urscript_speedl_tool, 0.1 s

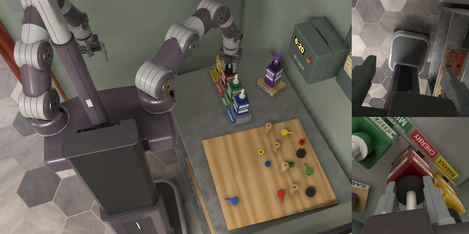R 145 1356 1134, 0 100 0, -94 0 35, 37. L -441 1175 1061, 0 100 0, 98 0 19, 94. Base. Camera 1511, -7 84 54, 100 8 0

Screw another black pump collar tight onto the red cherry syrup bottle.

speedl(in_tool([0.000, 0.000, 0.000, 0.00, 0.00, 0.00]), a=5) # right
rq_move(164) # right
speedl(in_tool([0.000, 0.000, 0.000, 0.00, 0.00, 0.00]), a=5) # left
rq_move(0) # left
set_base([0.000, 0.000, 0.00])
